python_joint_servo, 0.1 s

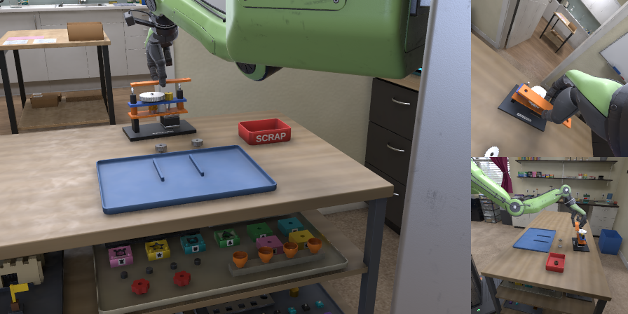R joints 42 25 69 -81 23, 648 -430 1005, -5 -7 -100, 81 -59 0, 18, tips 15 29 124, 23 62 126, 6 62 125, -10 42 57. Torso joints 785. Base. Camera -135 445 1245, 51 -78 -36, -84 -54 -1
arm.servo_j([0.732, 0.433, 1.203, -1.410, 0.398])
arm.gripper.move(0.018)
arm.move_thumb(0.015, 0.029, 0.124)
arm.move_index(0.023, 0.062, 0.126)
arm.move_middle(0.006, 0.062, 0.125)
arm.move_ring(-0.010, 0.042, 0.057)
torso.move(0.785)
base.move(0.000, 0.000, 0.000)

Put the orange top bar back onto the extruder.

arm.servo_j([0.827, 0.428, 1.032, -1.309, 0.344])
arm.gripper.move(0.003)
arm.move_thumb(0.016, 0.041, 0.121)
arm.move_index(0.023, 0.057, 0.124)
arm.move_middle(0.006, 0.055, 0.122)
arm.move_ring(-0.011, 0.043, 0.056)
